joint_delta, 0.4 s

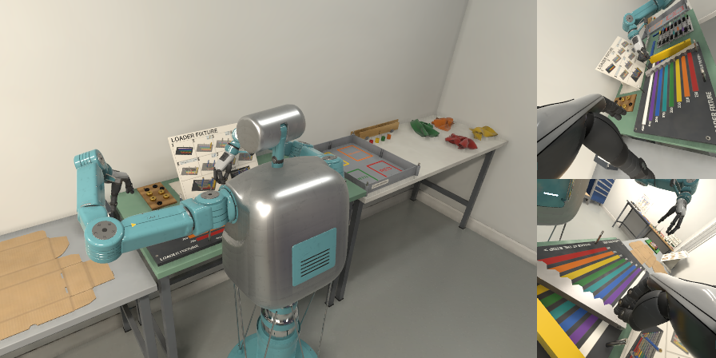R joints 83 24 -68 81 99 -76 -48, 513 -38 102, 1 0 -100, -16 99 0, 0, tips 16 48 122, 26 48 124, 5 48 123. L joints 91 95 -62 109 115 -76 -29, 400 418 228, 0 0 -100, -71 71 0, 96, tips 15 12 123, 21 -106 124, 4 -106 125. Torso joints 274. Base. Camera -765 658 970, 69 -51 -50, -57 -82 5

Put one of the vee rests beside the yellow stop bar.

R458568483695506515530511t499484502i499514501m501514502 L500499500500499500500500
